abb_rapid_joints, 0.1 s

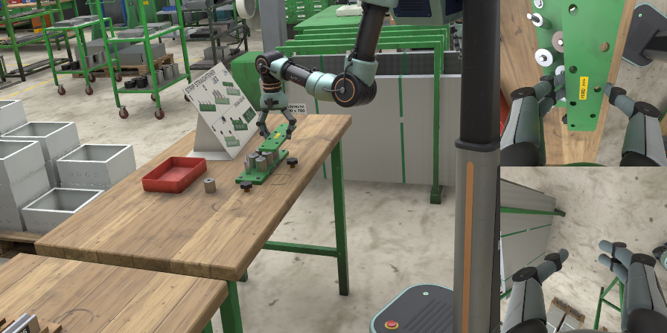R joints -33 83 71 77 -43 -148, 346 -760 175, 15 -30 -94, -71 63 -32, 45, tips 0 -31 146, 12 30 147, -12 30 147. L joints 5 11 99 11 -105 25, 445 293 120, 0 0 -100, -92 -39 0, 52, tips 0 37 145, 12 -31 147, -12 -32 147. Torso joints 916. Base. Camera -791 1574 722, 68 -63 -37, -71 -70 -11
T_ROB_R: MoveAbsJ [-32.9,83.0,70.5,77.1,-42.7,-148.2], vmax, fine, tool0;
T_ROB_R: g_MoveTo 44.6;
T_ROB_R: Set_thumb [0.0,-31.4,145.6];
T_ROB_R: Set_index [11.5,30.3,146.6];
T_ROB_R: Set_middle [-11.5,30.3,146.6];
T_ROB_L: MoveAbsJ [5.4,11.0,99.4,11.4,-104.6,24.6], vmax, fine, tool0;
T_ROB_L: g_MoveTo 51.8;
T_ROB_L: Set_thumb [0.0,37.4,145.0];
T_ROB_L: Set_index [11.5,-31.4,146.5];
T_ROB_L: Set_middle [-11.5,-31.6,146.8];
Set_torso [916.2];
Set_base [0.0,0.0,0.0];

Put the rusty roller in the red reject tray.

T_ROB_R: MoveAbsJ [-32.8,82.9,70.4,77.1,-42.7,-148.4], vmax, fine, tool0;
T_ROB_R: g_MoveTo 45.2;
T_ROB_R: Set_thumb [0.0,-32.1,145.4];
T_ROB_R: Set_index [11.5,30.6,146.6];
T_ROB_R: Set_middle [-11.5,30.6,146.6];
T_ROB_L: MoveAbsJ [5.2,11.0,99.9,11.5,-105.0,24.7], vmax, fine, tool0;
T_ROB_L: g_MoveTo 37.0;
T_ROB_L: Set_thumb [0.0,9.8,137.6];
T_ROB_L: Set_index [11.5,-7.4,139.4];
T_ROB_L: Set_middle [-11.5,-7.5,140.3];
Set_base [-0.2,-0.1,0.0];
